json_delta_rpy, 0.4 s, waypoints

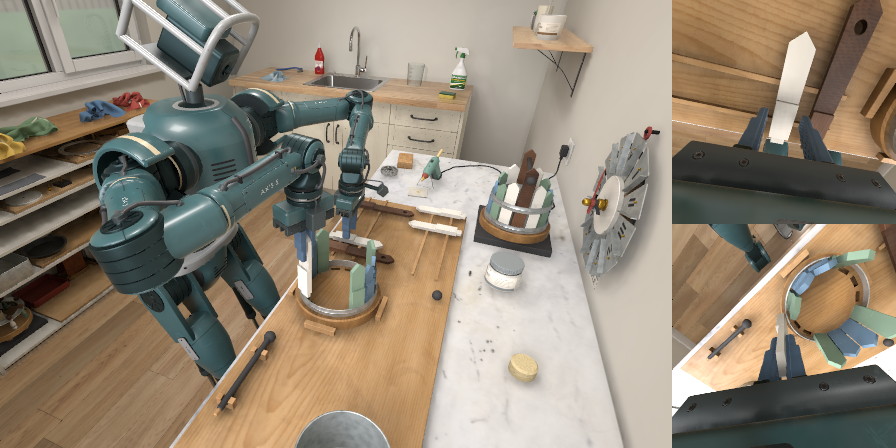R 364 -150 1052, 0 0 -100, 45 89 0, 7. L 350 166 918, 0 0 -100, 0 -100 0, 43. Base. Camera 637 -705 1501, -30 80 -53, 93 36 2

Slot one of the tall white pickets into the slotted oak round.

{"right": {"position": {"x": 7.1, "y": 15.0, "z": -28.8}, "rotation": {"roll": 0.4, "pitch": 0.0, "yaw": 1.1}, "grip": 0.00}, "left": {"position": {"x": 0.2, "y": 0.1, "z": 0.0}, "rotation": {"roll": -0.1, "pitch": 0.0, "yaw": -0.1}}, "base": {"forward": -0.1, "left": 0.0, "turn_left": 0.0}}
